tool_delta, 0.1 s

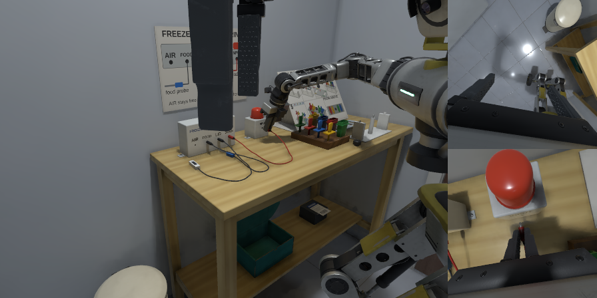R 180 325 1060, -22 93 30, 81 0 59, 11. L 9 37 216, 0 100 0, 25 0 97, 110. Base. Camera 382, -1 37 93, 100 2 0

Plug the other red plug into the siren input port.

R504499503500500500489 L500500500 B500500500
